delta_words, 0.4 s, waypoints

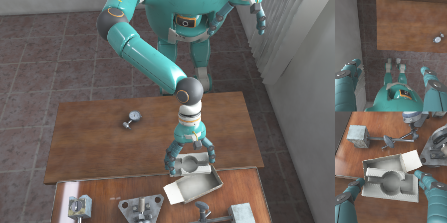R 66 698 258, 6 87 -49, -97 -7 -24, 115, tips 0 -68 146, 12 59 148, -12 70 146. L 200 475 589, 0 100 0, -100 0 -7, 126, tips 0 75 145, 12 -74 147, -12 -74 147. Camera 789, 0 84 54, 100 0 0

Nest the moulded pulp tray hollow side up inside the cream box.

R right 24 down 11 near 19 ccw 19 close 15t500507502i500501501m500487503 L right 0
